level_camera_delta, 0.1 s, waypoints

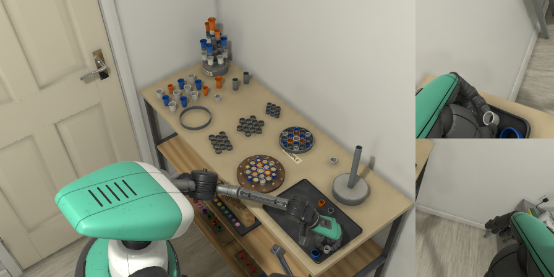R 188 1133 508, 0 100 0, 97 0 23, 96, tips 15 -12 123, 21 106 124, 4 106 125, -13 107 122, -28 104 102. L 284 1370 815, 3 100 -1, -99 3 11, 9, tips 15 -29 124, 15 -61 126, 6 -43 74, -10 -40 66, -21 -39 59. Base. Camera 1395, -6 71 70, 100 8 0

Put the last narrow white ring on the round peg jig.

R500500500 L500487500500499499491t501492499i502507497m500500495r500500495l501499496 B501500500
